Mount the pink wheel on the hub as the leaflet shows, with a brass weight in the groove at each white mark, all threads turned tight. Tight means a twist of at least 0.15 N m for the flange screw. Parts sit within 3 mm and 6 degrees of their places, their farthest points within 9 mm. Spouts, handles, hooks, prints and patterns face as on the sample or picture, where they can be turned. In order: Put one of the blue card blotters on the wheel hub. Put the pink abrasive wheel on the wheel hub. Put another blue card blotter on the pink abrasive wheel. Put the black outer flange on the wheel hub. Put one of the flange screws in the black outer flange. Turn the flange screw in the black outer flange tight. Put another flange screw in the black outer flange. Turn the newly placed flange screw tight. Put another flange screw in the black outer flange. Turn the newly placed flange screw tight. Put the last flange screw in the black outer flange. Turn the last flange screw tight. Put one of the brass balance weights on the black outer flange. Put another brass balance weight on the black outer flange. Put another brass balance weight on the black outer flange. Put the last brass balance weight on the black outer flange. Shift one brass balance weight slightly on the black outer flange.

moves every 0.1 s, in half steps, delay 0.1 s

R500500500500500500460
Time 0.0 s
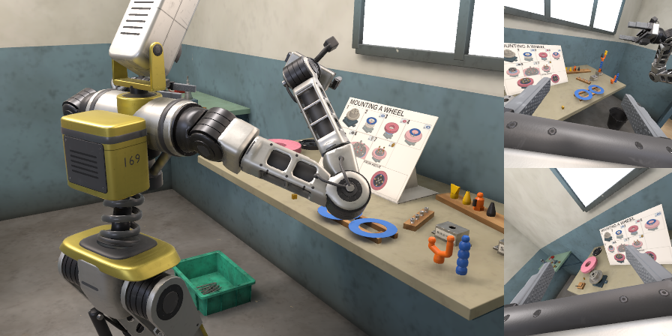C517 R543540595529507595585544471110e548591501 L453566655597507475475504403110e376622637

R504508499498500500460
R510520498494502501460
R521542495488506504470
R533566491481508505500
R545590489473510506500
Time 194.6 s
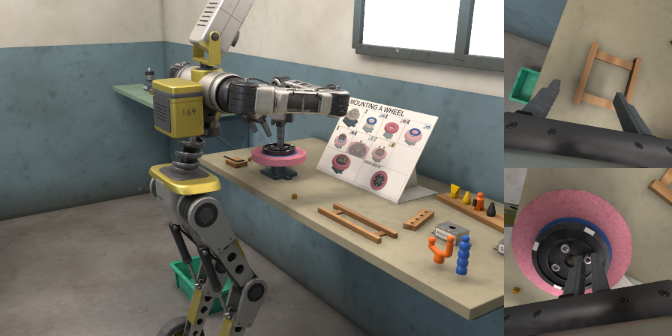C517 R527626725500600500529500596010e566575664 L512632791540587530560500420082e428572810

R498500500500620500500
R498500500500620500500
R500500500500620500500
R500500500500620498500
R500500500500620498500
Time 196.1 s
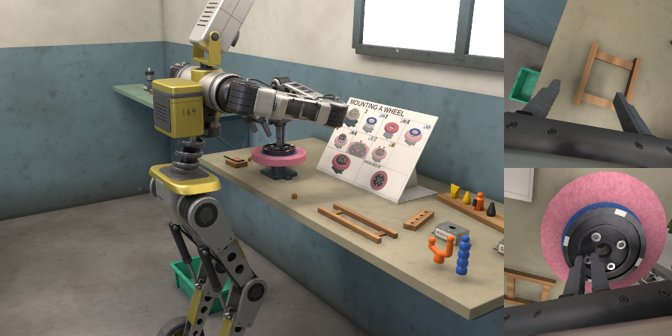C517 R527626725500600500444500417010e564584665 L512632791540587530560500420082e428572810

hold
hold
R500500500500450500510
R500500500500402500500
R500500500500384500500
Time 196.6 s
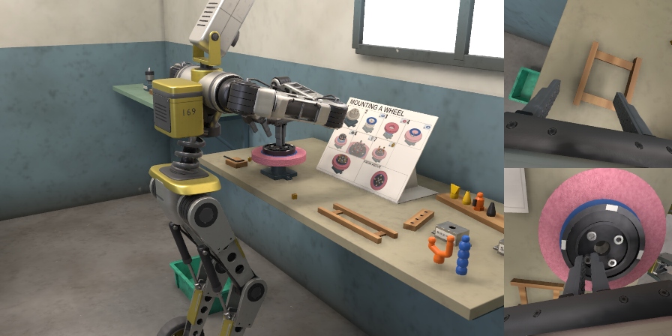C517 R527626725500600500438500421010e564584665 L512632791540587530560500420082e428572810

R500500500500382500500
R500500500500382500500
R500500500500384500500
R500500500500384500500
R500500500500382500500
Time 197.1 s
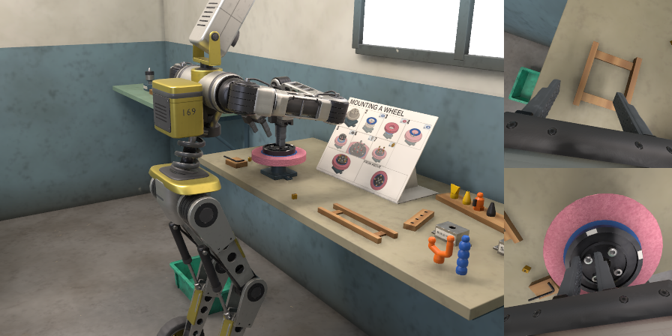C517 R527626725500600500550500414020e565580665 L512632791540587530560500420082e428572810

R500500500500382500500
R500500500500384500500
R500500500500384500500
R500500500500384500500
R500500500500382500500
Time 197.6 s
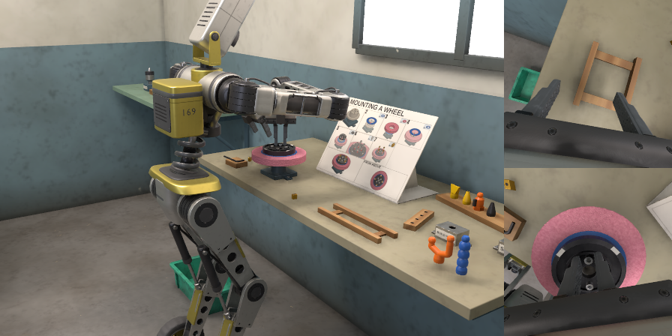C517 R527626725500600500600500494020e565577665 L512632791540587530560500420082e428572810

R502500500500382500500
R502500500500384500500
R500500500500384500500
R498500500500382500500
R500500500500382500500
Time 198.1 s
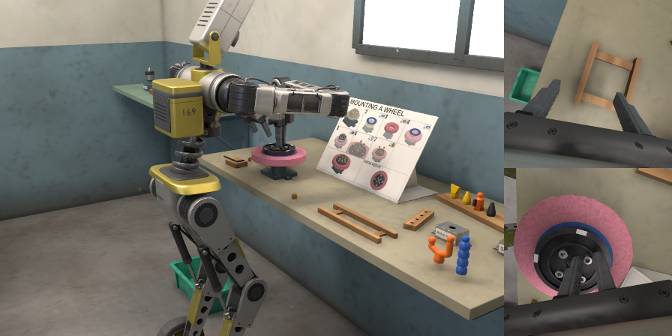C517 R527626725500600500541500591020e566575664 L512632791540587530560500420082e428572810

R500500500500382500500
R500500500500384498500
R500500500500384498500
R500500500498390500500
R500500500498432500500
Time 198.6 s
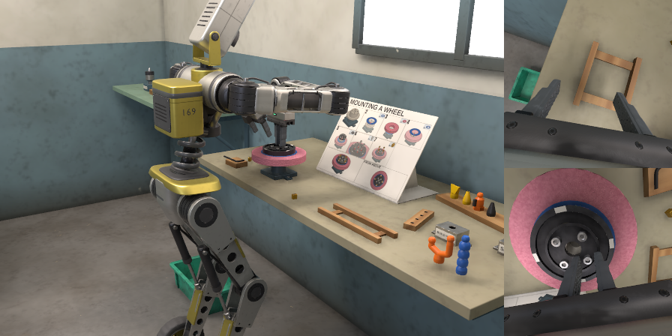C517 R527626725501600500437500578020e566573665 L512632791540587530560500420082e428572810

R500500500500476500500
hold
hold
R500500500500550500480
R500500500500600500500
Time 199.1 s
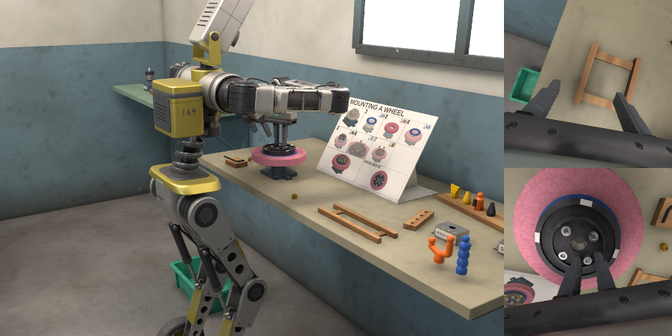C517 R527626725500600500417500555020e566573665 L512631791540587530560500420082e428572810

R500500500500618500500
R500500500500618500500
R500500500502620500500
R500500500502620500500
R500500500500620500500
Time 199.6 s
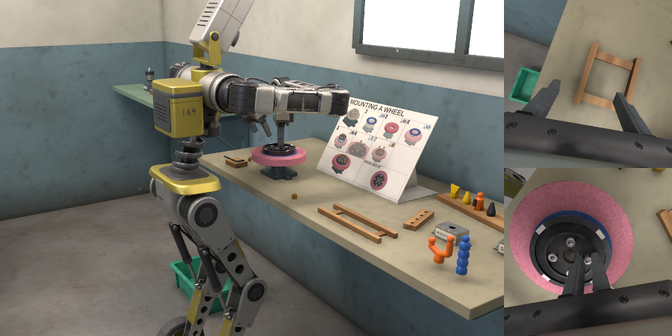C517 R527626725500600500505500600012e566575665 L512632791540587530560500420082e428572810

R500500500500620500500
R500500500500618500500
R500500500500618500500
R500500500500620500500
R500500500500620500500
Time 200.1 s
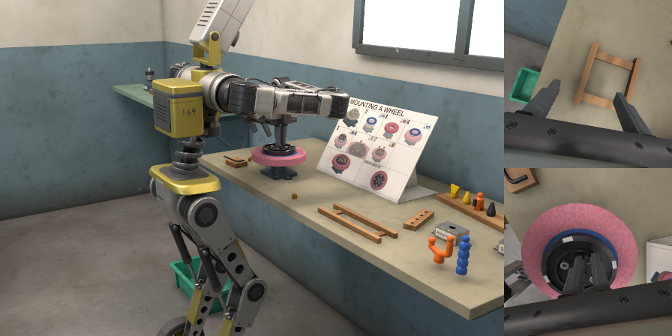C517 R527626725500600500592500540012e565577665 L512632791540587530560500420082e428572810

R500500500502620500500
R500500500500610500500
R500500500500570500500
hold
R500500500500506500500
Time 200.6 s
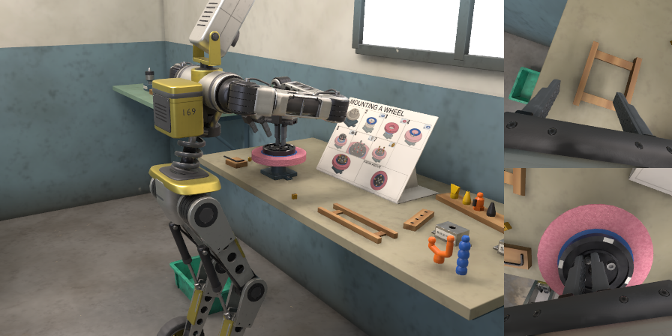C517 R527626725500600500587500450011e565579664 L512632791540587530560500420082e428572810

hold
R500500500500508500500
R500500500500544500500
R500500500500582500500e500500500
R500500500500600500500
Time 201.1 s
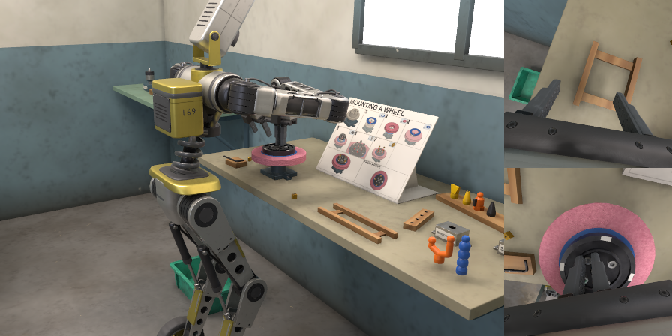C517 R527626725500600500576500435012e565580664 L512632791540587530560500420082e428572810

R500500500500596500500
R500500500500560500500
R500500500500522500500
hold
hold
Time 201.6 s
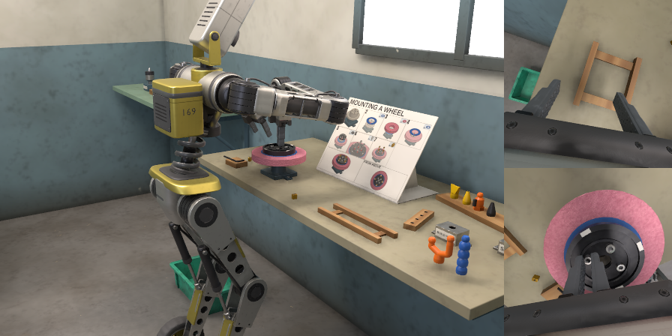C517 R527626725500600500523500403011e565580664 L512632791540587530560500420082e428572810

R500500500500500500510 L500500500500500500460
R500500500500500500509 L500500500500500500460
L500500500500500500460
hold
hold
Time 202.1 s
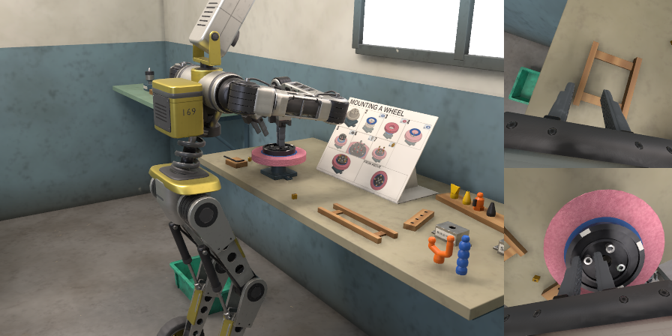C517 R527626725500600500522500402020e565580664 L512632791540587530560500420028e428572810

hold
R500498500 L500500498
R500494500 L494504487496492503500
R500488500500498500500 L485510470491482505500
R508474497501496496500 L473520442483466511500
R515456492503492493500e510458488 L463526417478454516500
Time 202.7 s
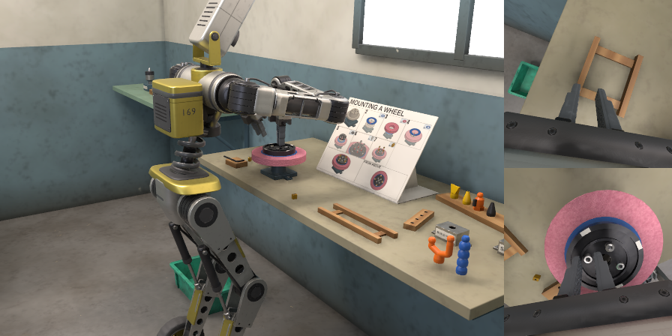C517 R527625725500600500522500402020e565580665 L511632789537588530563500423025e430573810

R530438485506486489500e516432473 L457530406477446520500
R541424479510480484500 L457528407477448520500
R551414474511474480500e512430449 L469520430482460513500
R557408473513470478500e509424438 L481512458487474508500
R558404473514470475500e505434428 L491506481
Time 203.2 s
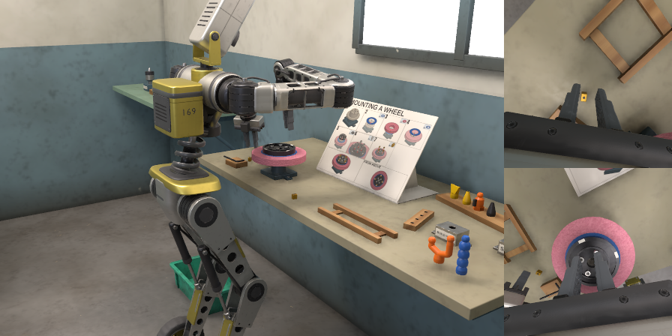C517 R536607721512599508537503407020e568564656 L500639766510597522591499459025e447580808

R558406473514470475500 L497502494
R558406471512470476500 L500502498500500500500
R558408473512470476500
R551416476511474478500
R543428479509478482500
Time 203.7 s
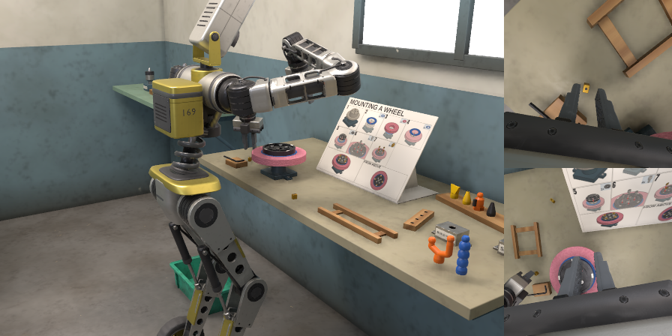C517 R550584714528593525561503421020e568552637 L499640763508598520593500464025e449581808

R532448485508484487500 L500500502
R521468491505490491500
hold
R502496502
R500500502500500500500
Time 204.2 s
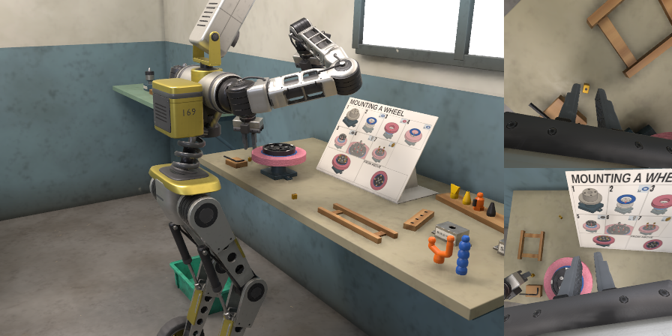C517 R559569709534587536573500431020e567550629 L499640763508598520593500464025e449581808

hold
hold
L500506500
L500514500
L500524500e499504496
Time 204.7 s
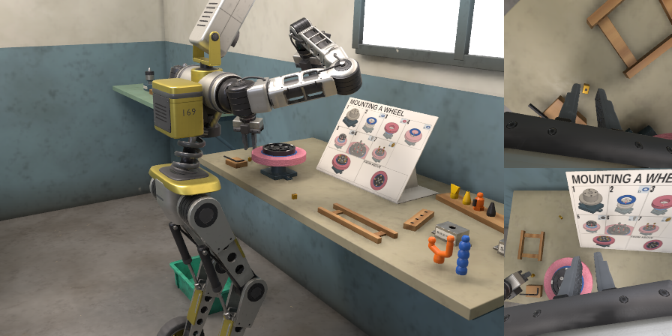C517 R559569709535587536573500432020e567550629 L499641764508598520593500464025e449581808

L500532500
L498532500
L498526500
L500516500
L502512500
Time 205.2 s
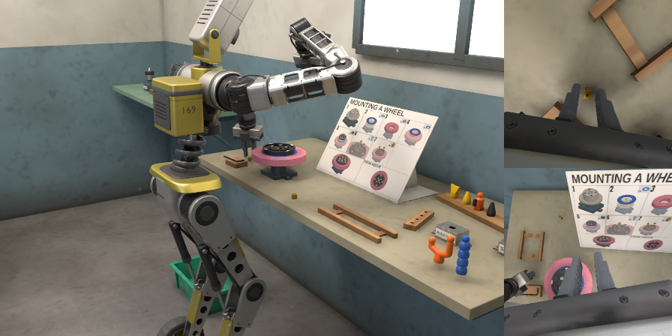C517 R559569709534587536573500431020e567549628 L499648764508598520593500464025e448584807

L500508500
L500506500
hold
hold
hold
L500500500498500500475
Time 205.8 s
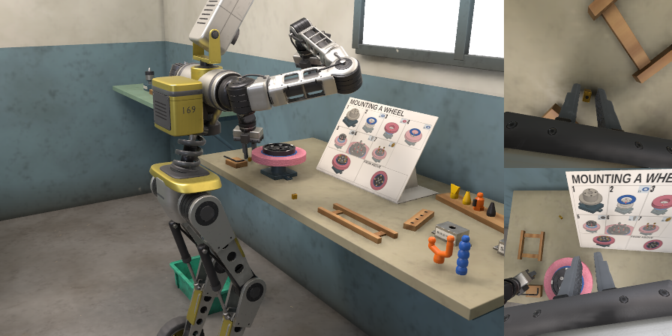C517 R559569709534587536573500431020e567549628 L499650764508598520593500464025e448585807

hold
hold
hold
L500496500
L500492500
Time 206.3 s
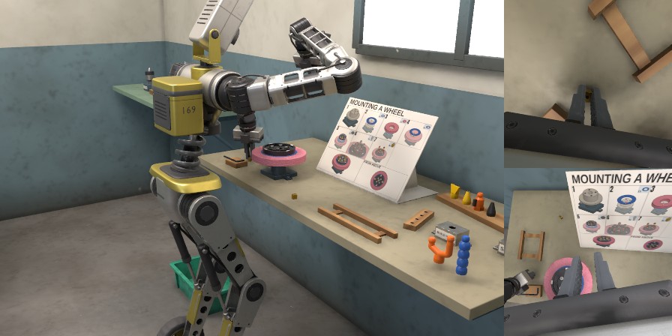C517 R559569709534587536573500431020e567549628 L499650764508598519593500464010e448585807

L501480496502502500500
L505462491502508500500
L513442480500516500500
L521426468498526500500
L531420455500534500500e560462493
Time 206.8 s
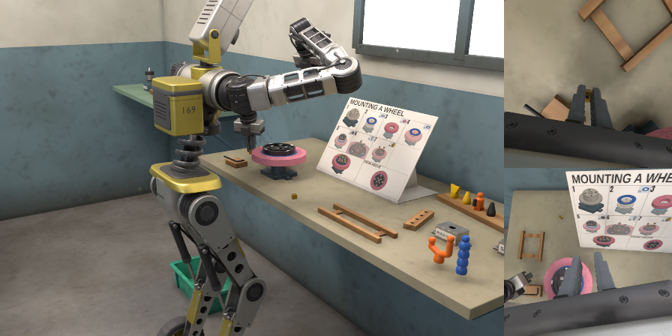C517 R559569709535587536573500431020e567549628 L501640761509598518590500456010e451582807

L539426441500538500500
L547440428500542500500
L554460417500542502500
L555476414500540500500
L552486419500536498500
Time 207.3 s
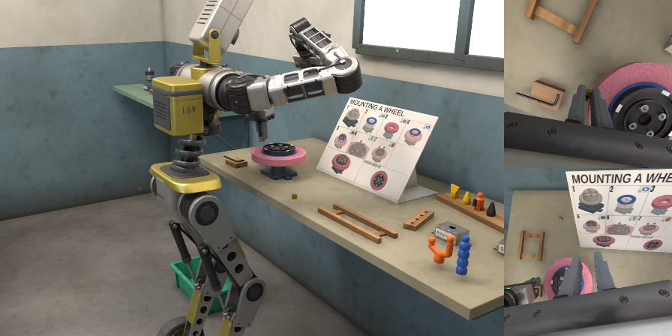C517 R559569709535587536573500431020e567549628 L513624742515598514567501426010e472574801

L540492435500528498500
L526496458500518500500
L515498477498510500500
hold
hold
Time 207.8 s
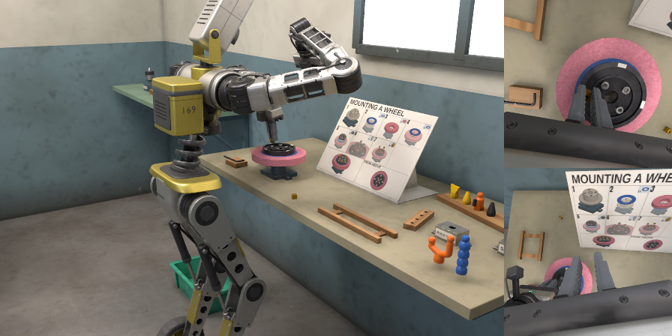C517 R559569709535587536573500431020e567549628 L521622729518598511552500414010e487573791

hold
L498502502
L498506502
L498508502
L500506502
L500506500
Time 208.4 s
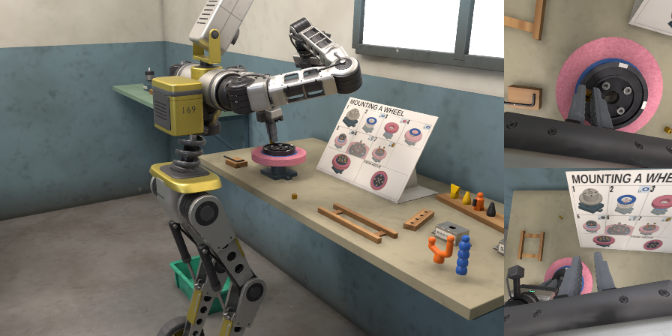C517 R559569709534587536573500431020e567549628 L521623729518598510552500414010e486574791

L500508500
L500508500
L500506500
hold
hold
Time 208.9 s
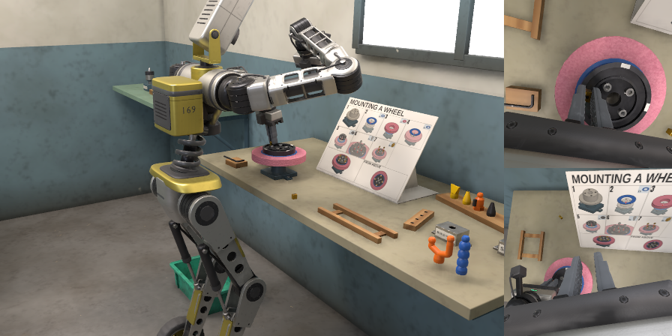C517 R559569709534587536573500431020e567549628 L521625729518598510552500414010e486575791

L500502500500500500510
L500502500500500500508
hold
hold
L500496500
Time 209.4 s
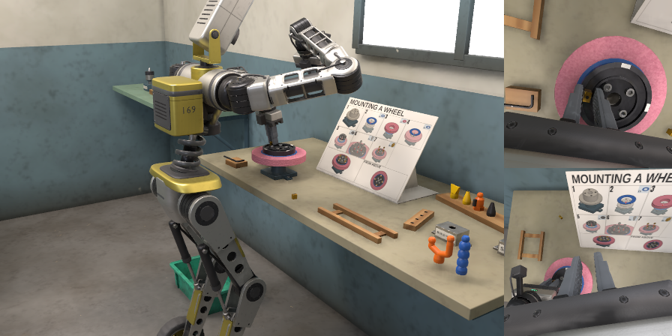C517 R559569709534587536573500431020e567549628 L521625729518598510552500414018e486575791

L500492500
L507488505502502498500
L516484514502506498500
L535490529501512496500e484482517
L555502544501520492500
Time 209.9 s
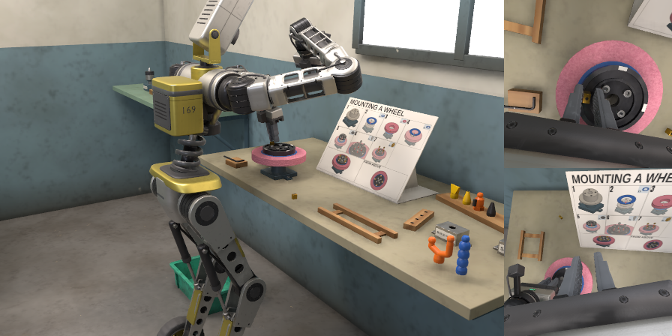C517 R559569709534587536573500431020e567549628 L522623731519598511550500413018e486574792

R500500500 L572512558502526488500
L582522568502530488500
L588526571502532488500
L590526573502532486500
L588526573501532484500
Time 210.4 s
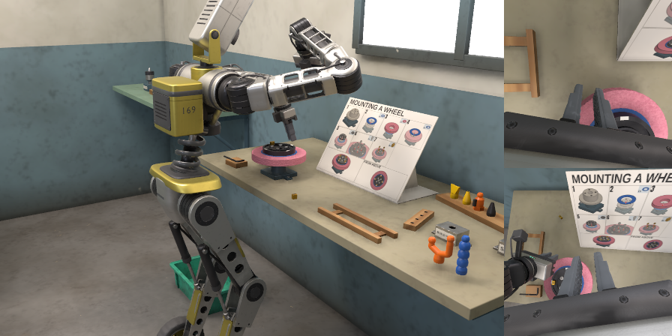C517 R559569709535587536573500432020e567549628 L542627746530595506528497404018e478574797

L588526571504532485500
L590526571504532485500
L590528569502534486500e513512490
L583528566502532486500
L571526556502528486500
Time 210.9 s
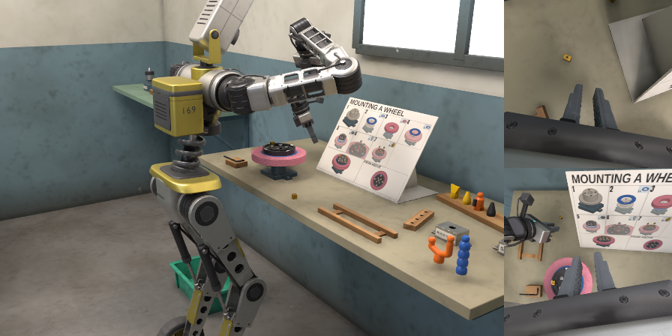C517 R559569709535587536573500431020e567549628 L566634766543590497497498400018e477578797

L555524540502520490500
L534518525501514492500
L518512511
L507504505500502498500
hold
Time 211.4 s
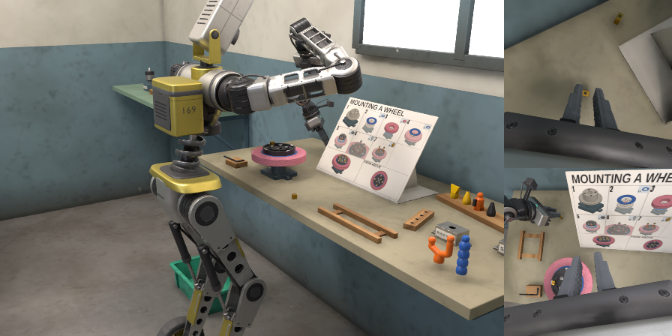C517 R559569709535587536573500431020e567549628 L579639776549587490480500402018e482582793

hold
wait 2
L500506498500500500512
L502514498
L502526498
L500534500500502500500
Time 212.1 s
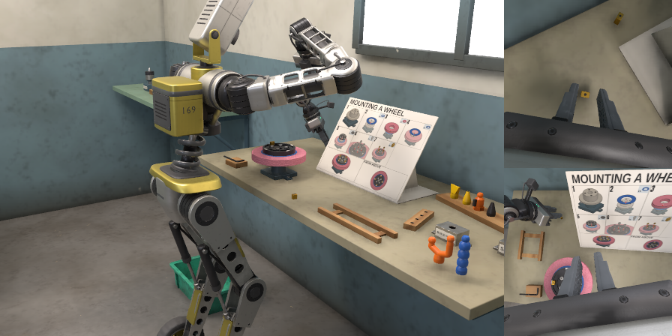C517 R559569709534587536573500431020e567549628 L579640776549587490480500402030e482583793

L500532500
L500524500
L500518500
L500514500
L500510500
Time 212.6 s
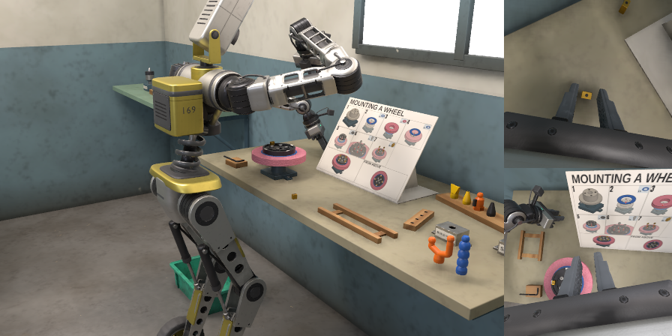C517 R559569709534587536573500431020e567549628 L579648776549587489479500402030e482586791

L500506500
hold
hold
hold
L500500500500500500470
hold
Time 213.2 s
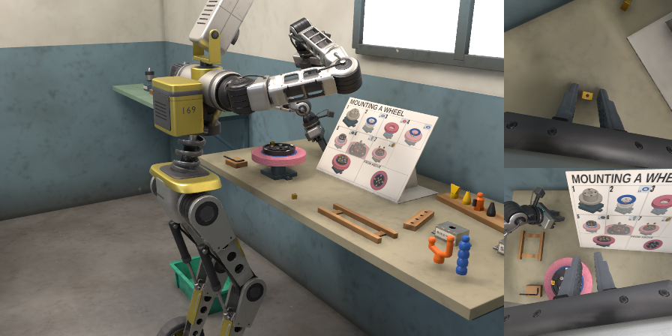C517 R559569709534587536573500431020e567549628 L580650776549586489479500402030e482587791

hold
hold
L500496500
L500490498
L497476494500502500500
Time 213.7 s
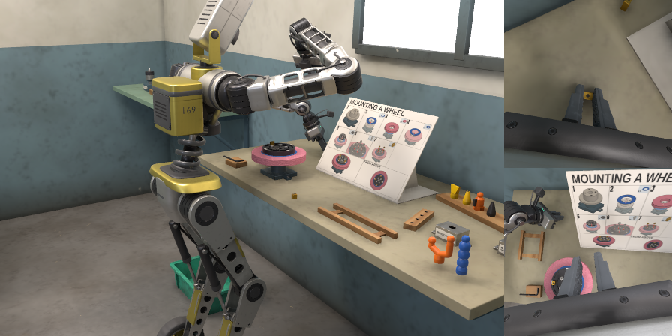C517 R559569709534587536573500431020e567549628 L579649776549587489479500402015e483587791

L492458489500506500500
L484436478500512500500
L476416463500520502500
L468406450500526502500
L462406441500528500500
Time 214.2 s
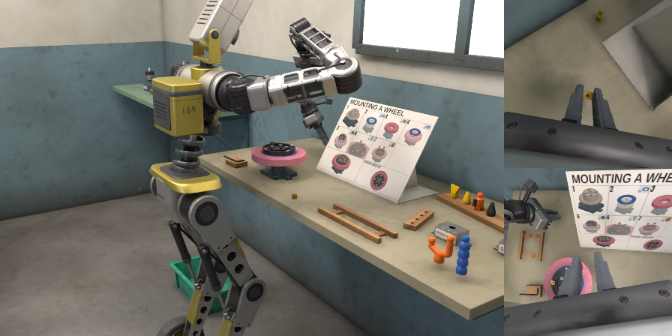C517 R559569709534587536573500432020e567549628 L575633769547587484468500405015e480581795

L453420430500530500500
L445444420498530502500
L437468407498530502500
L432486399500530500500e489490508
L429496394500532500500
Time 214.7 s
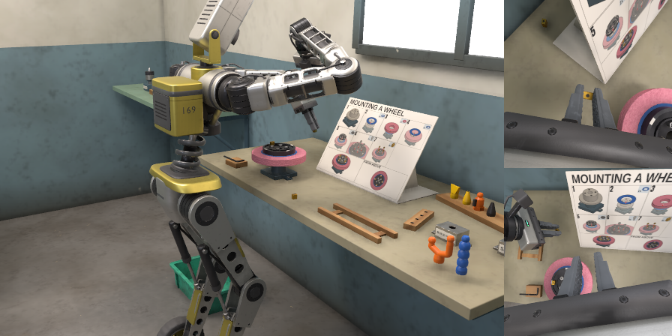C517 R559569709534587536573500431020e567549628 L560617748541587472443500418015e476573799

L426500392498532500500
L426504392498530500500
L426506392498530500500
L432508401500528502500
L443514418500526502500
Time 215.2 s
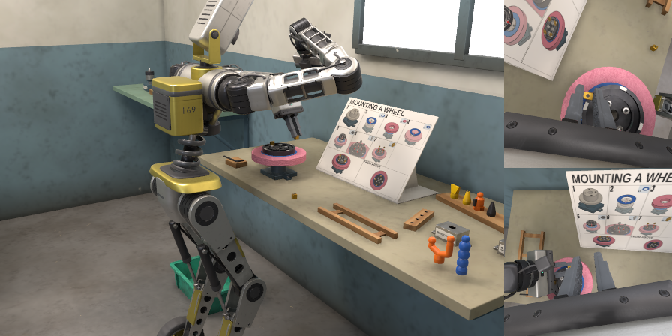C517 R559569709534587536573500431020e567549628 L540618719532587461422500437015e478574798

L458518440498520500500
L474518464498514500500e513504490
L487514482500508500500e507500495
L497506494
hold
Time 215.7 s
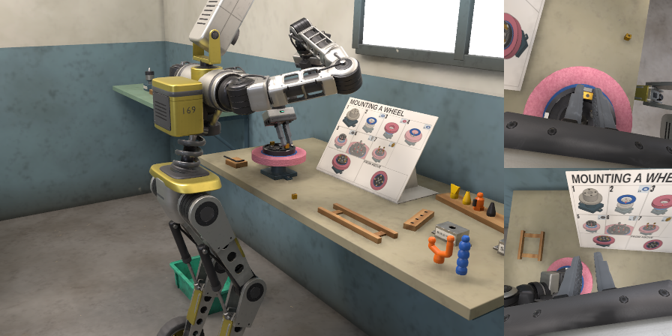C517 R559569709534587536573500431020e567549628 L532621708526587457414500448015e482576794

hold
L500504502
L498506502
L498508502
L500508500
L502506500
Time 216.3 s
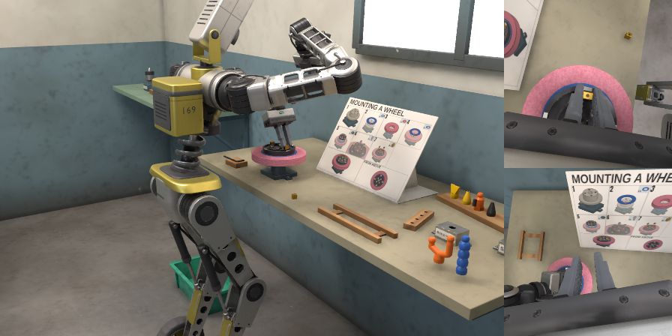C517 R559569709534587536573500431020e567549628 L532622708526587457414500449015e482577794

L500506500
L500508500
L500506500
L500504500
hold
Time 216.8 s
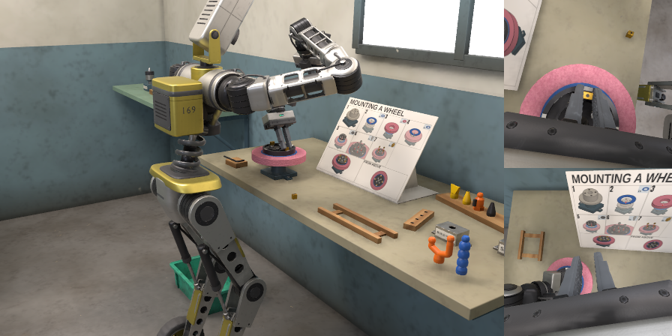C517 R559569709534587536573500431020e567549628 L532625708526587457414500449015e482578794

hold
L500502500500500500510
L500502500500500500508
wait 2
L500498500
L500492500
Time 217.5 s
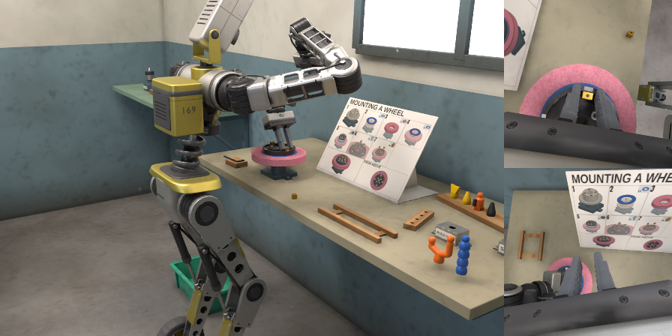C517 R559569709534587536573500431020e567549628 L532625708526586457414500449023e482578794

L501484506500498500500
L503478518500496500500
L504476540498492498500
L506476562495488497500
L509480584495482495500
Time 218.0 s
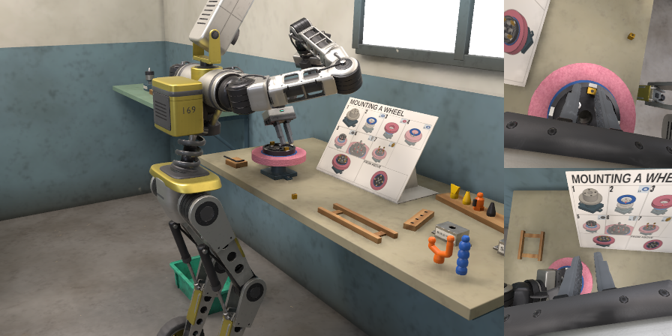C517 R559569709534587536573500431020e567549628 L533620712528586458416500446023e479576797

L511484599495478495500
L510486606493478495500
L511486610493476493500
L512486603493478493500
L510488592495480495500
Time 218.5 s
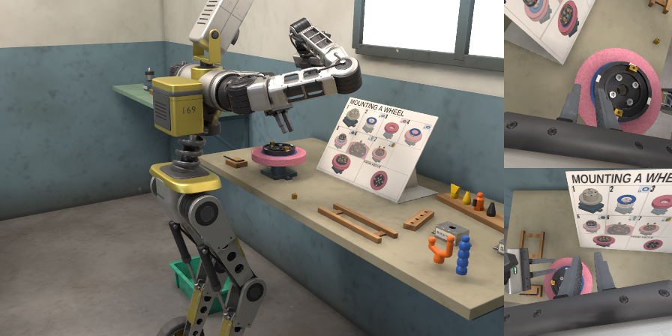C517 R559569709534587536573500432020e567549628 L535616735539582459427501432023e458575807

L509490569497484496500
L505494546498490498500
L504498526
L502500510500498500500
L500500500
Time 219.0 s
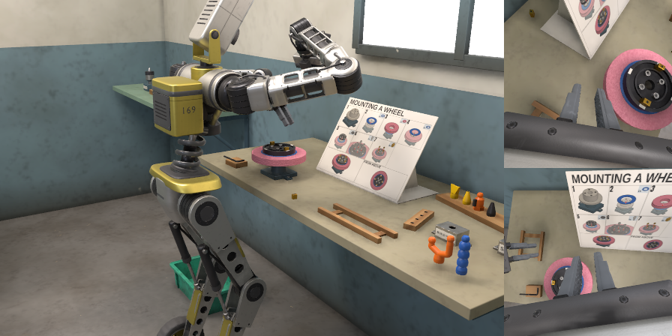C517 R559569709534587536573500431020e567549628 L537613755548579462437500422023e447574809

hold
hold
B500500497
B499500488
B498500474
B496500461
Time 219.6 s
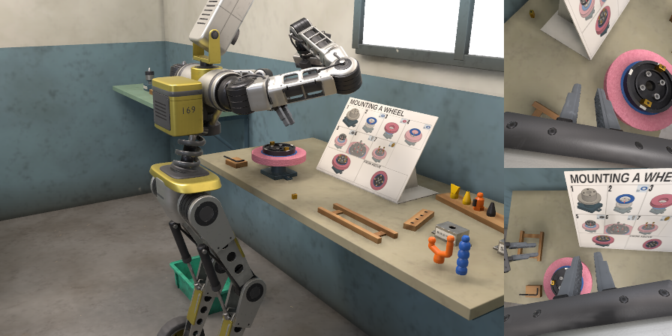C517 R559569708535587536572500430020e566549627 L538613754547579461437500423023e449574809

R501500496 L502500498 B495500449
B495500440
B494501433
B493501428
B493500425
